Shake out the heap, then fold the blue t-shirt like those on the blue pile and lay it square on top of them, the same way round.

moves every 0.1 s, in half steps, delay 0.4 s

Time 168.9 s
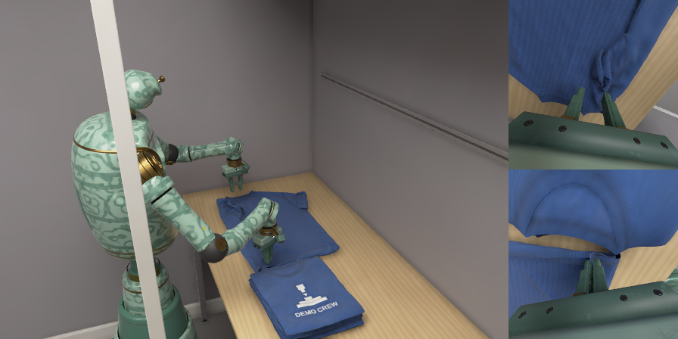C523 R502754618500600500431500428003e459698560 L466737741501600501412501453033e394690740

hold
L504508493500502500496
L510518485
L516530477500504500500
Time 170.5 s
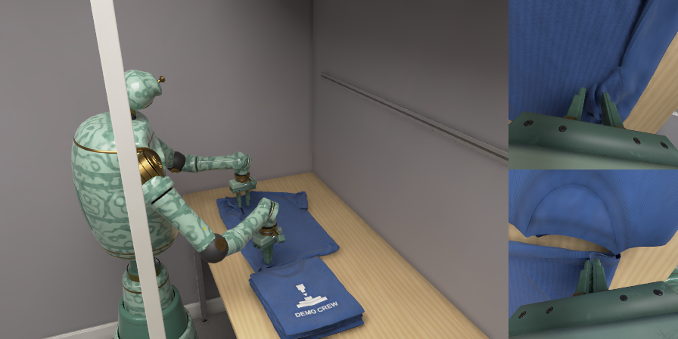C523 R502754618500600500431500428003e459698560 L476752727500600500408500460029e403695728

L499512502
L499518502500504500500
L497522501
L499526502500504500500
L499526502500506500500
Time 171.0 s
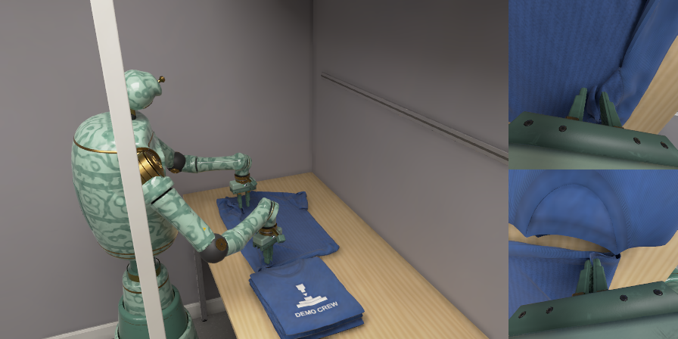C523 R502754618500600500431500428003e459698560 L476754727500600499408500461024e403696728

L498520504
L499514502500502500500
hold
hold
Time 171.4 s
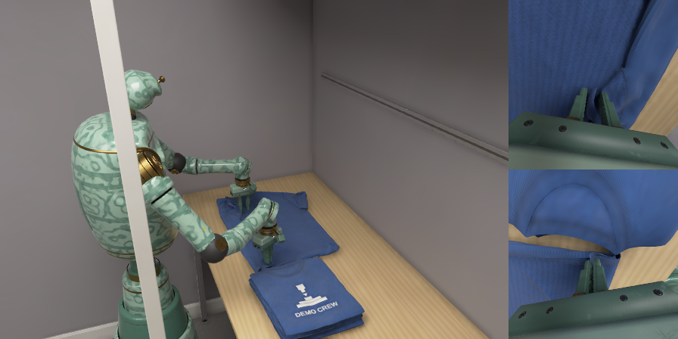C523 R502754618500600500431500428003e459698560 L476759727500600499407500464024e404696727

hold
L497500501
L497500501500500500476
hold
hold
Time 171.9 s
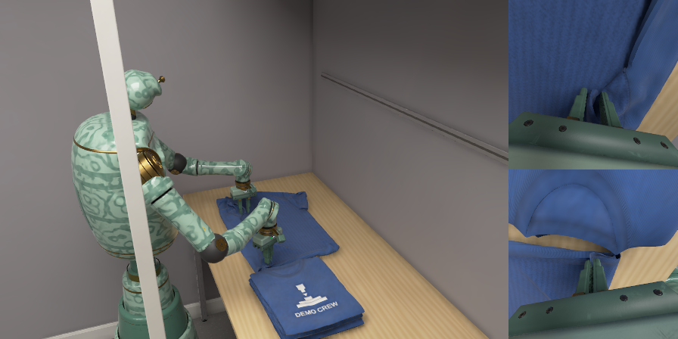C523 R502754618500600500431500428003e459698560 L476761728500600499406500465024e404696726

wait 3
L504492502500494500500
L509484505500488500500
L516476508500480500500
L519474512500472500500
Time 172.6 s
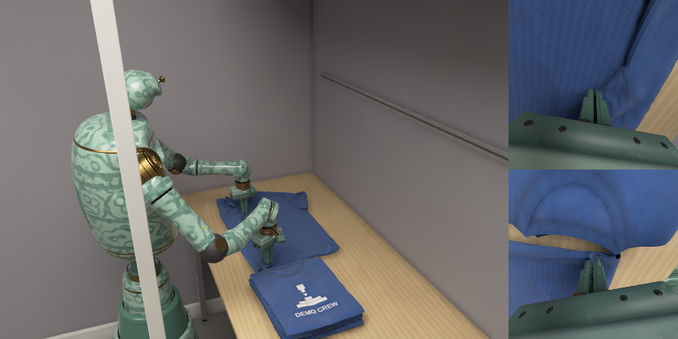C523 R502754618500600500431500428003e459698560 L475761728500600499406500465002e404696726

L520480514502470501500
L520490517502470501500
L520494517501468498500
L518498518501468498500
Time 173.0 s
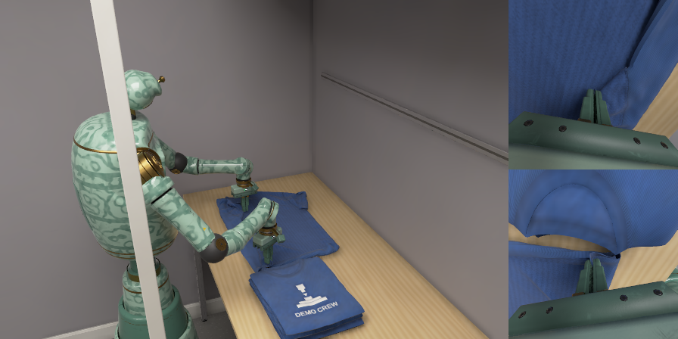C523 R502754618500600500431500428003e459698560 L478757729500600499411500455002e406695726

L518498518500468500500
L518498518500470500500
L514498516500476500500
L507500513501482498500
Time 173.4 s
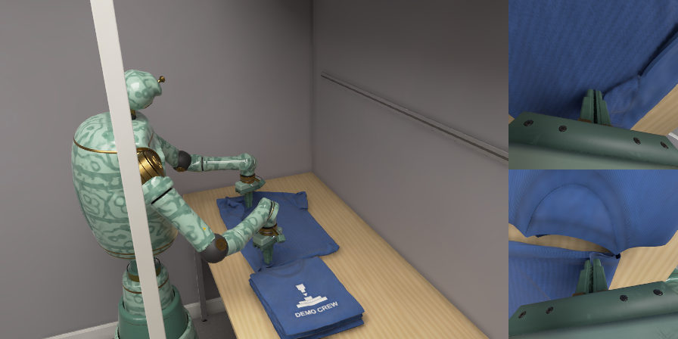C523 R502754618500600500431500428003e459698560 L482756732500600500422500438002e410693726

L504498506
hold
L500500500500500500500
hold
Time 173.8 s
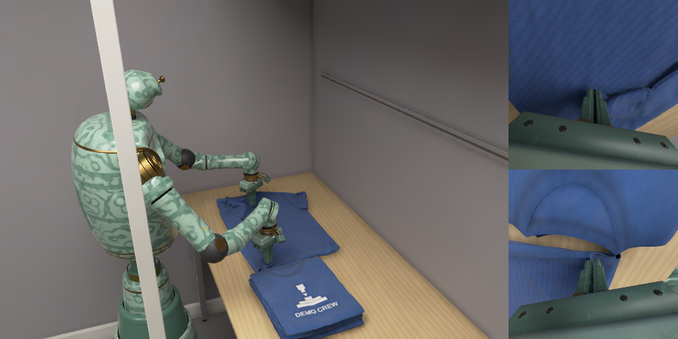C523 R502754618500600500431500428003e459698560 L485756736500600499437499422002e415691724

hold
hold
hold
L503492504499494502500
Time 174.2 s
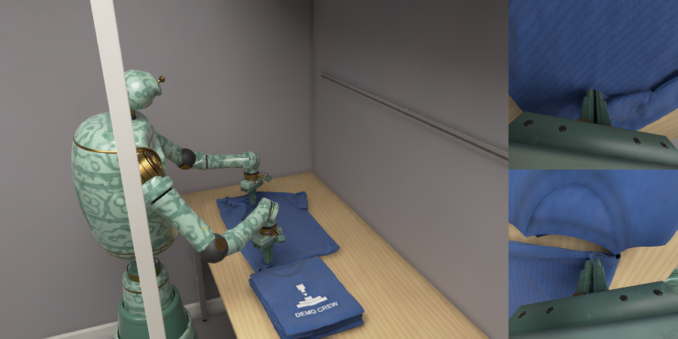C523 R502754618500600500431500428003e459698560 L486756737500600500440500420002e415690724

L506486510496490504500
L512484520493484505500
L518486527490478506500
L520502526488476501500
L521518520489478495500
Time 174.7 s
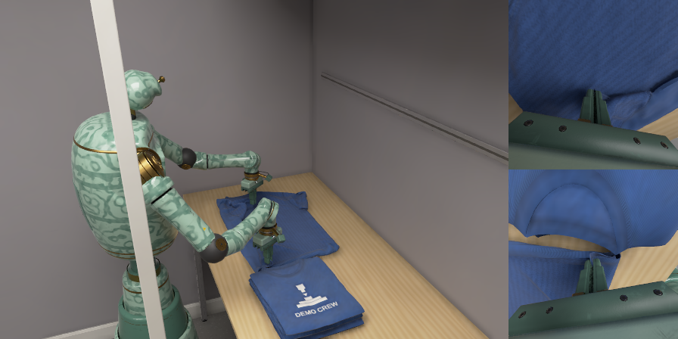C523 R502754618500600500431500428003e459698560 L486754738499600498443498418002e417689724

L517522515493484492500
L511518510496490494500
L504510504
hold
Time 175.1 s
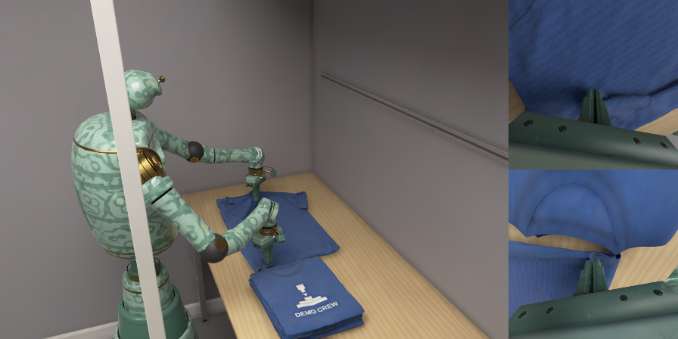C523 R502754618500600500431500428003e459698560 L490754743498600491455491411002e424682723

L499500502
hold
hold
hold
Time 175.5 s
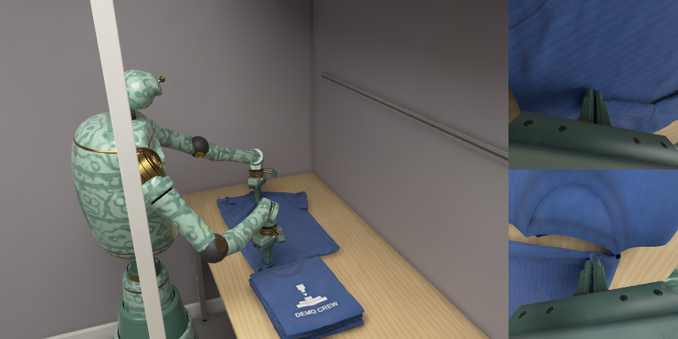C523 R502754618500600500431500428003e459698560 L492758744502599488460490409002e431676721

L501506498500500496500
L501512498501498489500
L501516498502498487500
L501514498502500487500
hold
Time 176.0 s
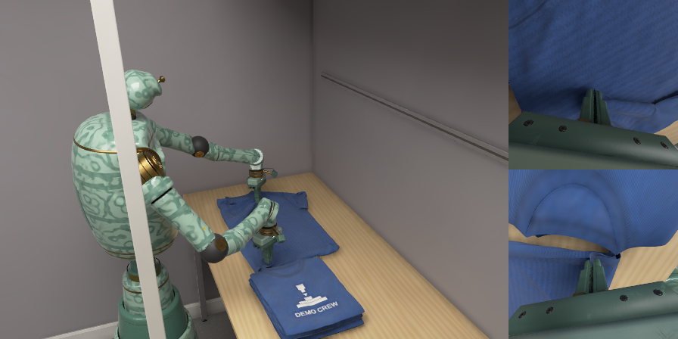C523 R502754618500600500431500428003e459698560 L492758744502599488460490409002e430676721

hold
L498500499
hold
hold
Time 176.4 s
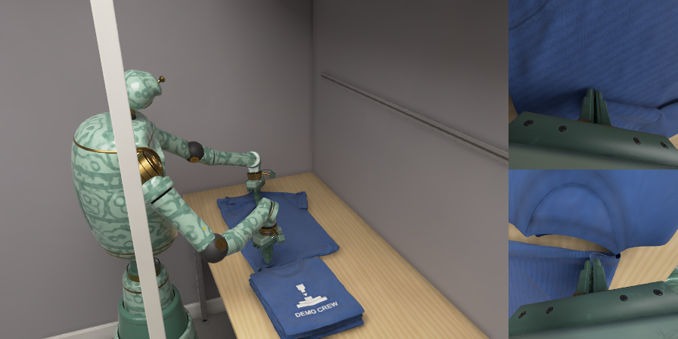C523 R502754618500600500431500428003e459698560 L492761744510599489460494408002e424683723

hold
L500498500500500500528
hold
hold
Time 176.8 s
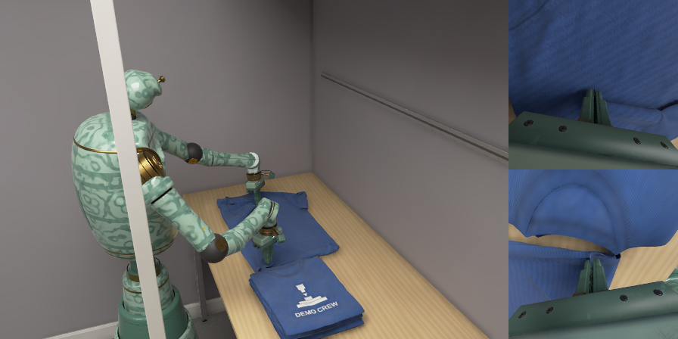C523 R502754618500600500431500428003e459698560 L492761744511599489460494409002e423684724

hold
hold
hold
hold
hold
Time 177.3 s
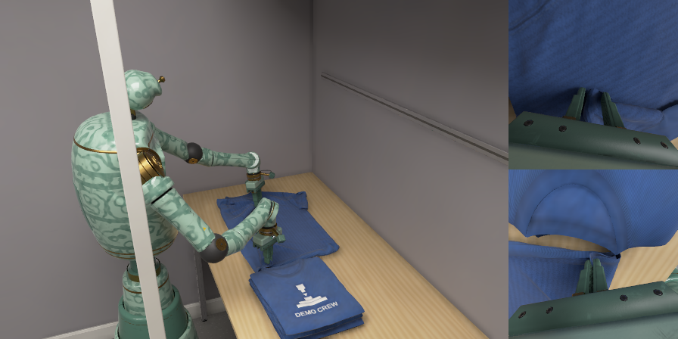C523 R502754618500600500431500428003e459698560 L492761744511599489460494409030e423684724

L495482497
L490460497
L480436495502502501500
L473420491504506502500
L469414486505512503500
L466414483504516504500
L464416477505518507500
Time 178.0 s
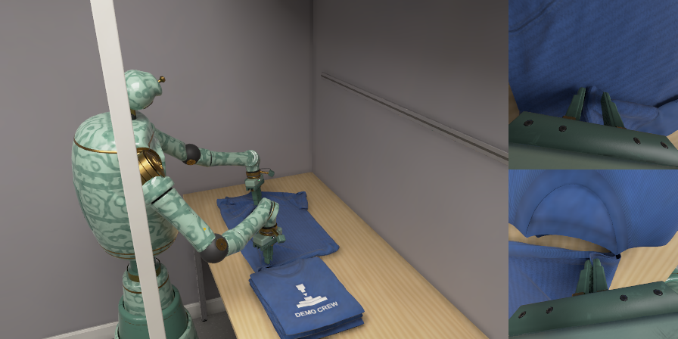C523 R502754618500600500431500428003e459698560 L491755743511599490460495409030e416687727

L462418474505518507500
L462420469505518507500
L459422466505518507500
L459422461505518507500e488460546
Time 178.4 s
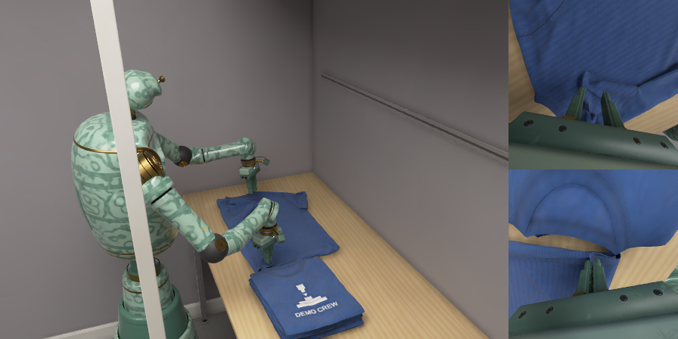C523 R502754618500600500431500428003e459698560 L484737740508599493452498412030e408689732

L459428461505518507500e488444554
L464444466504514506500e493442550
L472460475502510505500e494450538
L485478486e499470520
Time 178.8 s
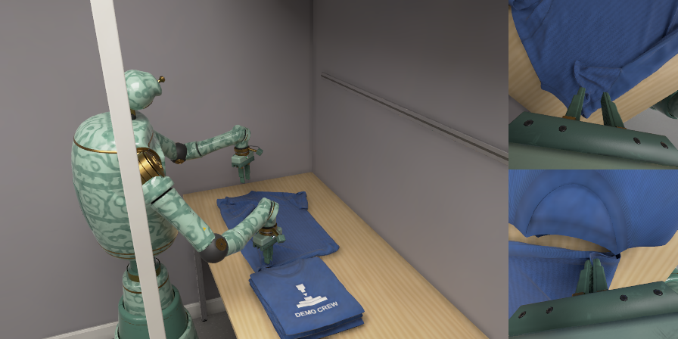C523 R502754618500600500431500428003e459698560 L476720733504600498441501419030e404685739

L494492495e501488507
hold
hold
hold
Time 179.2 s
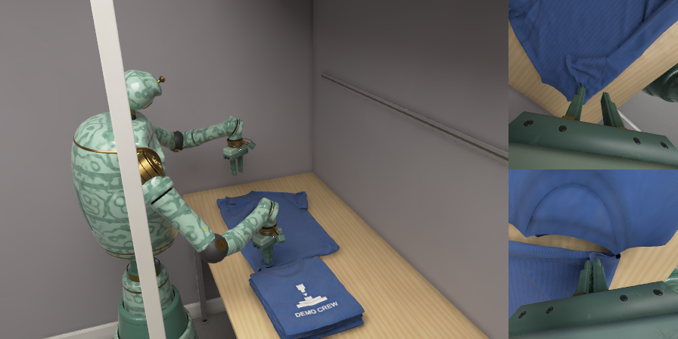C523 R502754618500600500431500428003e459698560 L470710727501600501434502425030e403675747

hold
hold
R499500502500498500500 B500500499
R498500504 B501500498
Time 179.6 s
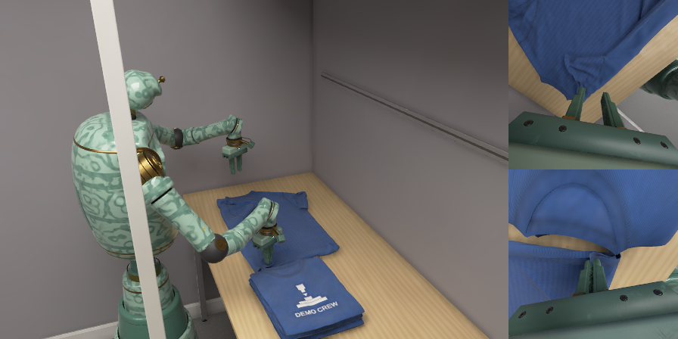C523 R502754618500600500431500428003e459698560 L469709727500600500434500425030e403675747

R496498507500498500500 B502499496
R497498510500498500500 B502499494
R496500512500496500500 B502499492
R493500514500496500500 B503499491
R491498518500496500500 B504499489
R491498522500494500500 B504499487
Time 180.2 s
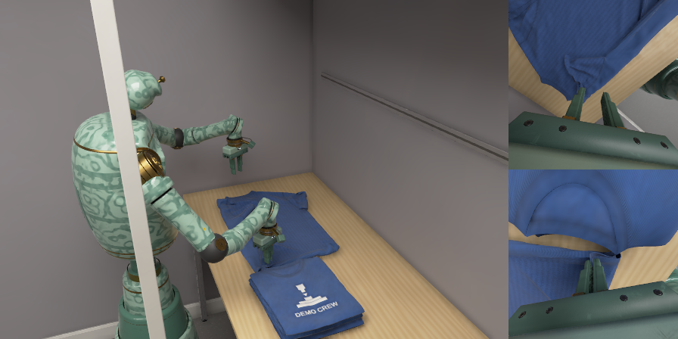C523 R502754618500600500431500428003e459698560 L470709726501600500433500426030e404675747

R492500525500494500500 B505498486
R490500524500494500500 B505498485
R489498526500492500500 B506498483
R487498529500492500500 B506498482
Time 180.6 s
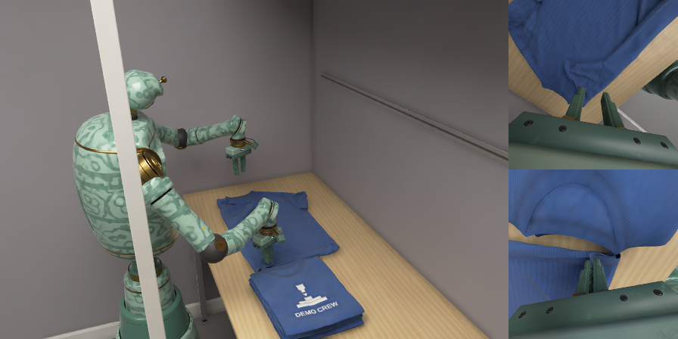C523 R502754618499600500431500428003e458698561 L475709723500600500431500428030e410675746

R488500532500492500500 B506498481
R487500534500492500500 B507498480
R485498535501490498500 B507498478
R485498537501490498500 B507497478
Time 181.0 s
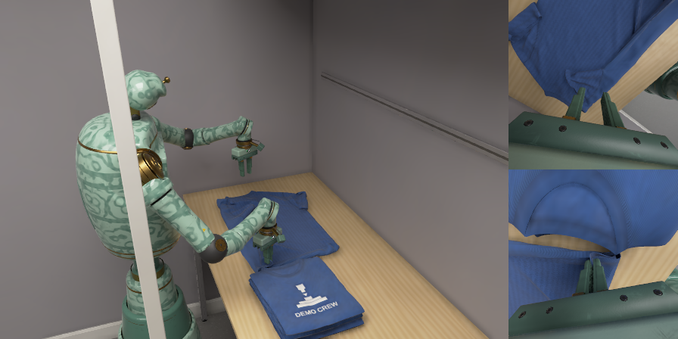C523 R502754618499600500431499427003e458699561 L481709719500600500428501431030e417675745

R483498538500492500500 B508497477
R485498539500490500500 B508497476
R485500539500490500500 B508497476
R485500539500490500500 B508497476
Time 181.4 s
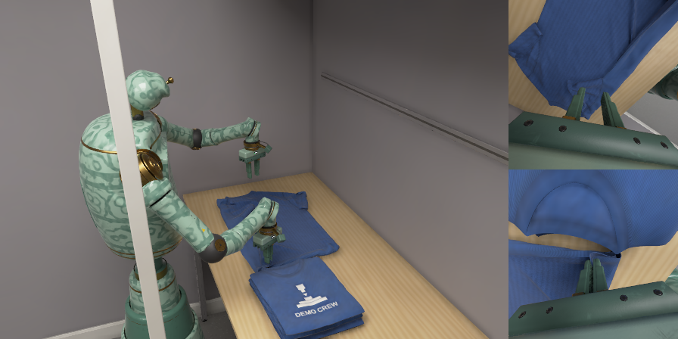C523 R502754618500600500431499427003e457699561 L490709713500600500424500435030e427675743

R484498541500490500500 B508498475
R484498541502490501500 B509498475
R482498540500490500500 B509497475
R485500539500490500500 B508497476
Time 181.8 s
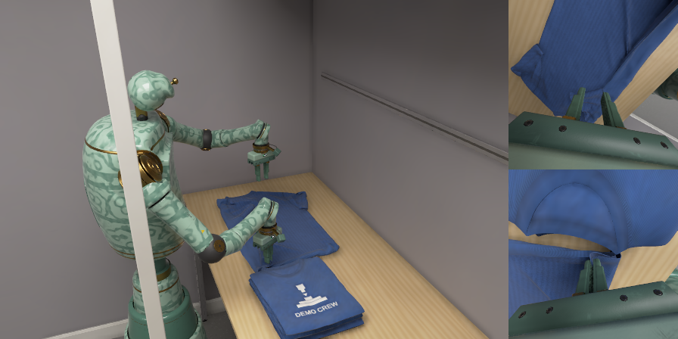C523 R502754618500600499431499427003e457700562 L500709704500600500419500441030e441675738

R485500539500490500500 B508497476
R482498540501490498500 B508497476
R483498538501490498500 B508497476
R484498537502490501500 B508497477
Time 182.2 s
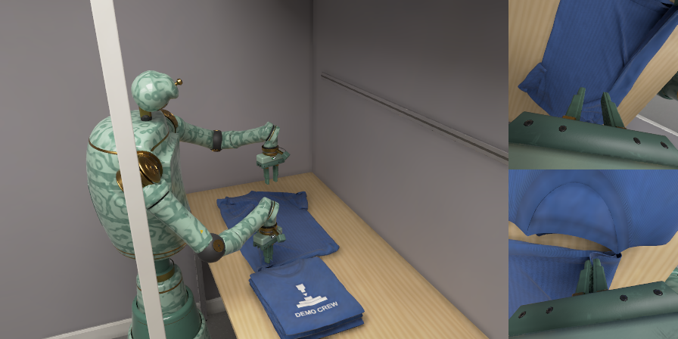C523 R502754618499600499431499427003e456699563 L510710695500600500415500448030e454675733

R486500536500490500500 B507498478
R486498536500492500500 B507498479
R485498535500492500500 B507498480
R486498531500492500500 B507498481
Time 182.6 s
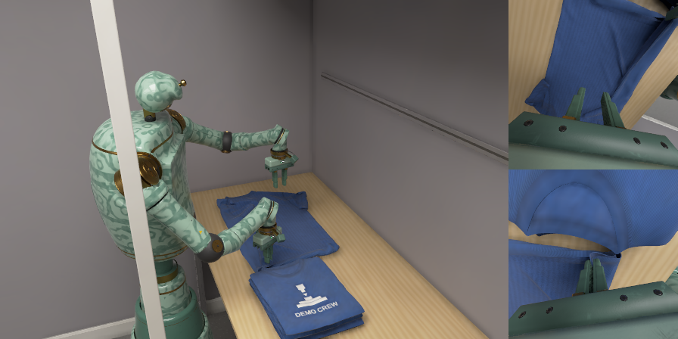C523 R502754618500600500431500427003e455700563 L517709687500600500412500453030e462675729

R488500528500492500500 B506498482
R488500528500494500500 B505498483
R489498526500494500500 B505498484
R490498524500494500500 B505498486
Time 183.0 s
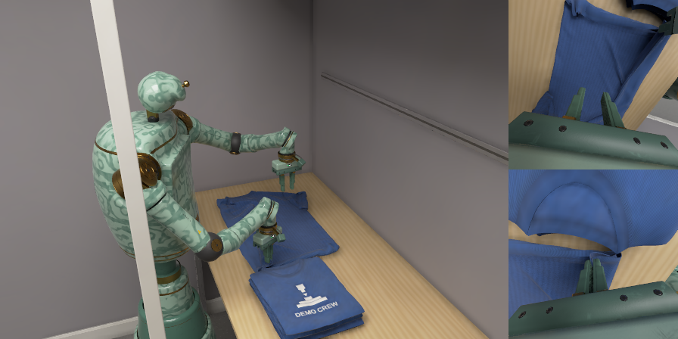C523 R502754618500600500431500427003e454699564 L525709677500600500409500459030e474675722

R493500519500494500500 B504498488
R494500517 B504499489
R493498514500496500500 B503499491
R494498512 B502499492
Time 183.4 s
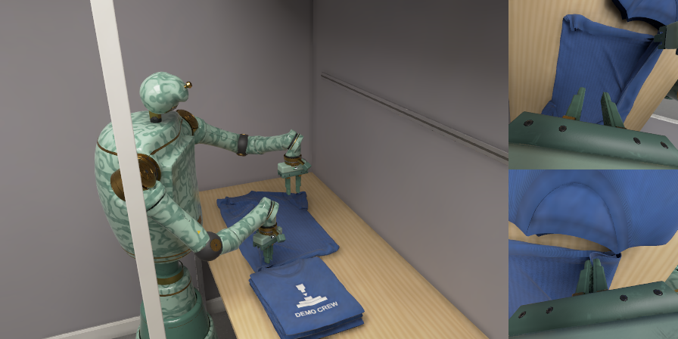C523 R502754618499600500431499428003e454699564 L529709670500600500407500463030e479675719

R495498511 B502500494
R496498507501498498500 B502500496
hold
hold
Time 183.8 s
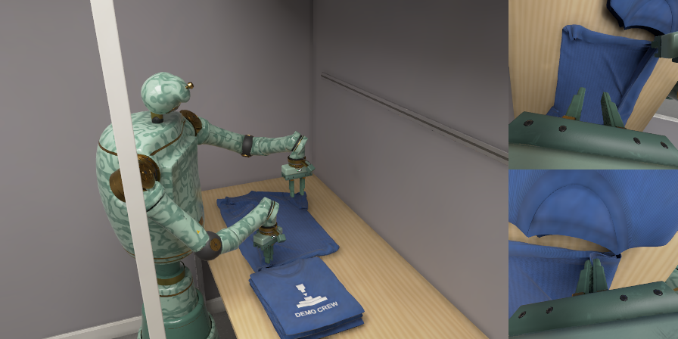C523 R502754618499600499431499427003e453699565 L533710665500600500406500467030e485675715

hold
hold
hold
hold
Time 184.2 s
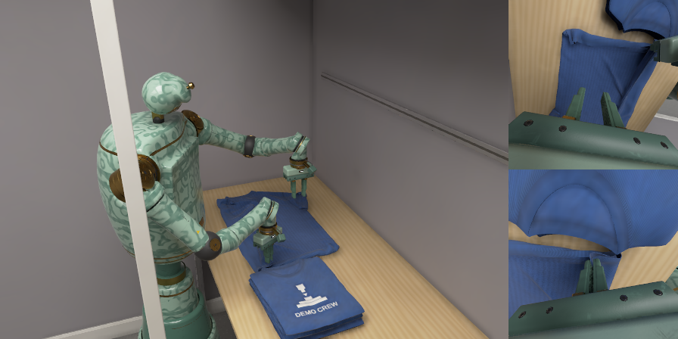C523 R502754618500600500431500428003e453699565 L534710664500600500405500468030e486675714

hold
L510514494499502497505
L522532487499504493500
L538550479499506488500
L548562473499508484500
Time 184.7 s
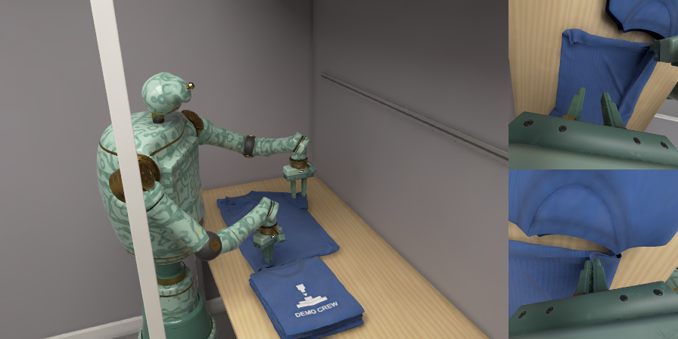C523 R502754618500600500431500428003e453699565 L534709664500600500405500468030e486675714

L552570468498510481500
L554572469498510481500
L553572471498510481500
L553570471498510481500
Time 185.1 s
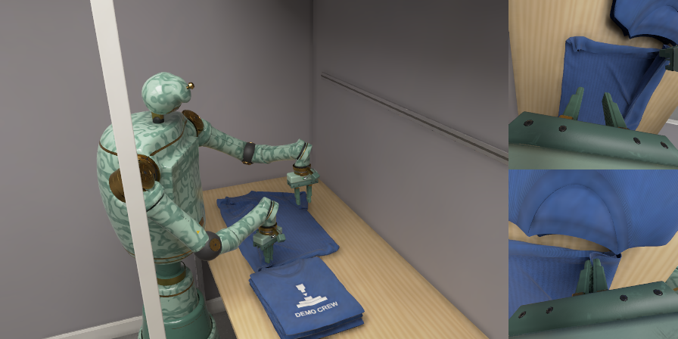C523 R502754618500600500431500428003e453699565 L541719660507600499404507472035e484684706

L554570469497510479500
L551566470497510479500
L541554476499508484500
L531538484499506488500
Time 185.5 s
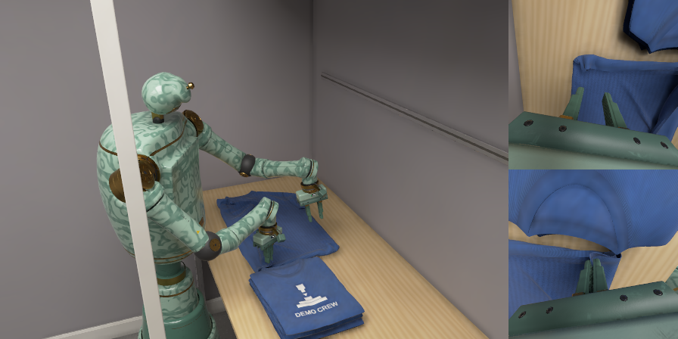C523 R502754618500600500431500428003e453699565 L552735653519598497404518479035e483690696

L518520491
L506506496500502496500
hold
hold
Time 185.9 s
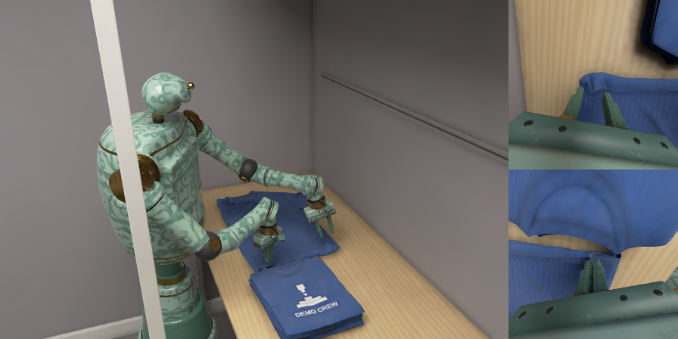C523 R502754618500600500431500428003e453699565 L561746648528596495405527484035e484691690

L501502507499500502500
L502506514498500504500
L502512523497500505500
L500520527498500508500
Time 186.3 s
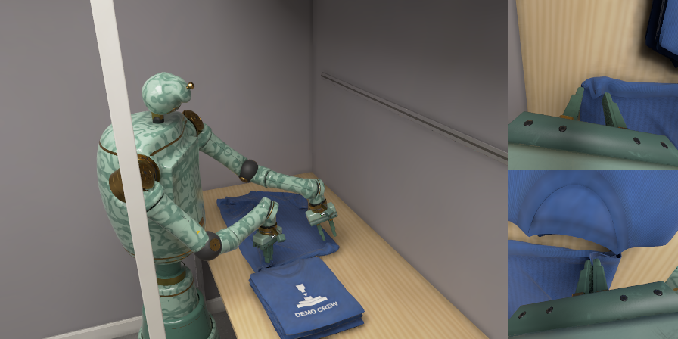C523 R502754618500600500431500428003e453699565 L562748648530595494406529485035e484691689

L500526522497500510500
L500532513497500510500
L499536506
L499534502499500502500
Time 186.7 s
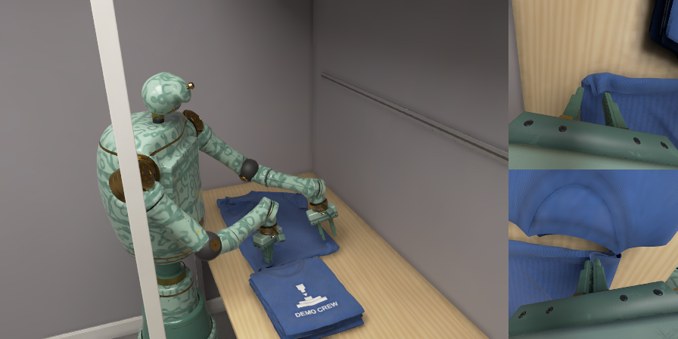C523 R502754618500600500431500428003e453699565 L563750651527596493405526484035e484691689

L498528499
L500520500
hold
hold
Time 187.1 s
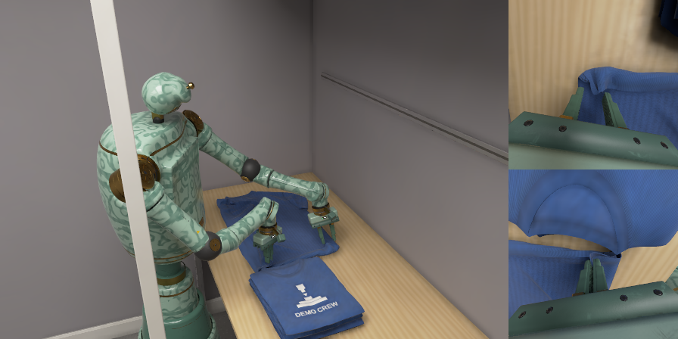C523 R502754618500600500431500428003e453699565 L563757654521597491403520484035e486690687

hold
L497500501
hold
L499500497
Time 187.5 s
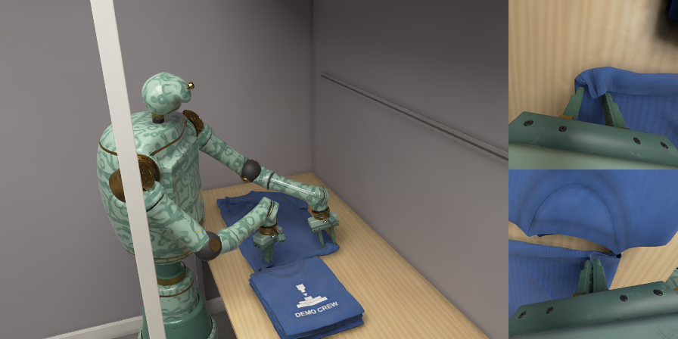C523 R502754618500600500431500428003e453699565 L563761654521597491403520484035e486690685

L501500494502502501500
L502502492
L502502492
L500500496
hold
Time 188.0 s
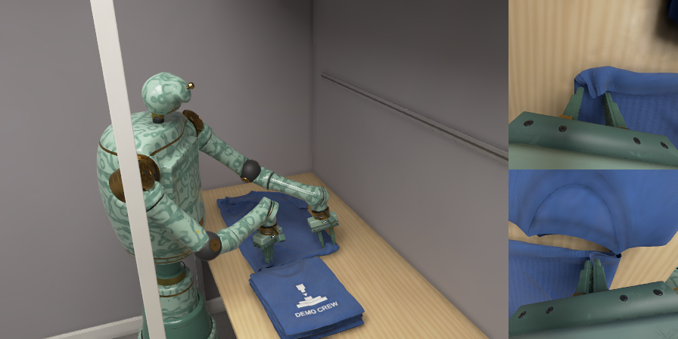C523 R502754618500600500431500428003e453699565 L563761654521597491403520484035e486690685

hold
L498500499500500500490
L498500499500500500490
L500498500500500500490
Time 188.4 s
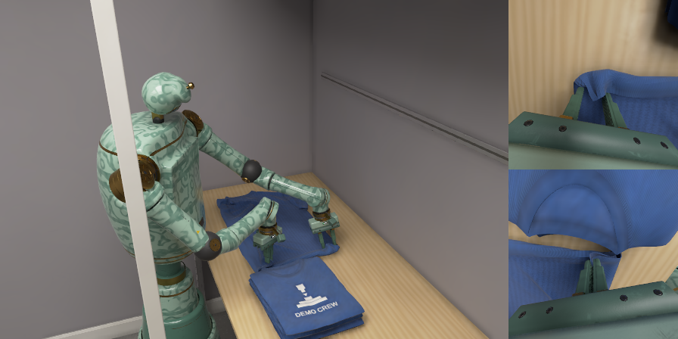C523 R502754618500600500431500428003e453699565 L563761652521597492403520485035e487690683

L500498500500500500490
L500498500500500500492
L498500499500500500492
L500500500500500500493
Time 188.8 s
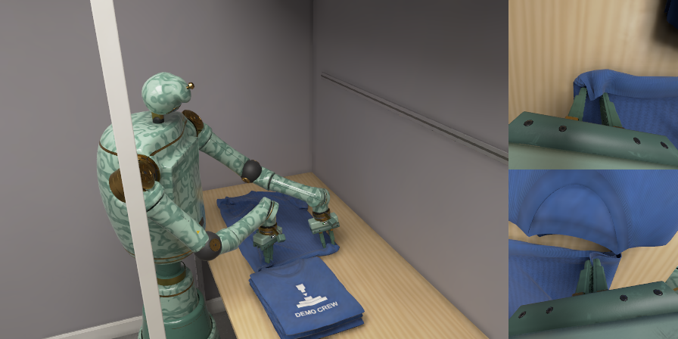C523 R502754618500600500431500428003e453699565 L563762652521597492403519485015e487690683

hold
hold
L498498499
hold
